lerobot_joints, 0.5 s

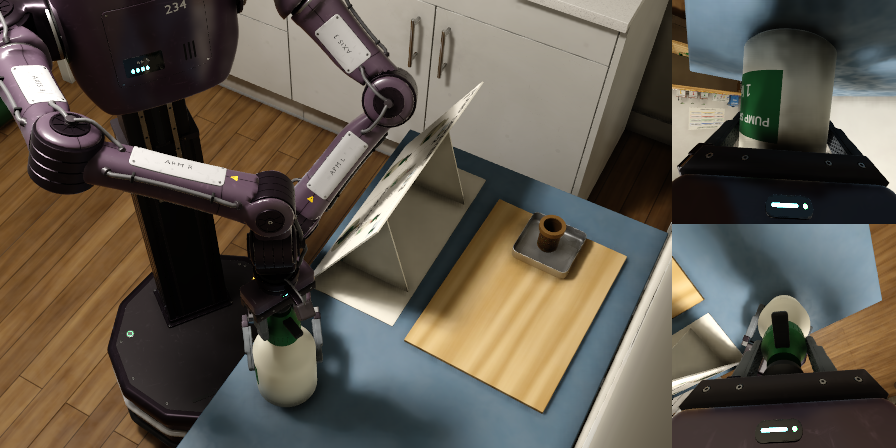R joints 96 -1 -112 67 -72 14 -33, 528 30 203, 0 0 -100, 20 -98 0, 60. L joints 52 27 -121 87 53 -41 65, 534 28 89, 90 -29 -34, 30 95 0, 106. Torso joints 883. Base. Camera 1304 -225 1487, -56 26 -79, 42 91 -1
{"right_j1.pos": 95.9, "right_j2.pos": -0.8, "right_j3.pos": -111.7, "right_j4.pos": 66.5, "right_j5.pos": -71.9, "right_j6.pos": 13.9, "right_j7.pos": -33.1, "right_grip.pos": 55, "left_j1.pos": 51.6, "left_j2.pos": 27.2, "left_j3.pos": -121.2, "left_j4.pos": 86.9, "left_j5.pos": 52.8, "left_j6.pos": -41.0, "left_j7.pos": 65.2, "left_grip.pos": 96, "t1.pos": 882.7, "forward.pos": 0.0, "left.pos": 0.0, "turn_left.pos": 0.0}

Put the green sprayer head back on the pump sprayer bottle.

{"right_j1.pos": 95.3, "right_j2.pos": -0.8, "right_j3.pos": -111.2, "right_j4.pos": 66.1, "right_j5.pos": -72.4, "right_j6.pos": 13.1, "right_j7.pos": 30.6, "right_grip.pos": 46, "left_j1.pos": 51.6, "left_j2.pos": 27.3, "left_j3.pos": -120.9, "left_j4.pos": 87.0, "left_j5.pos": 52.3, "left_j6.pos": -41.1, "left_j7.pos": 64.9, "left_grip.pos": 87, "t1.pos": 883.3, "forward.pos": -0.1, "left.pos": -0.1, "turn_left.pos": 0.0}
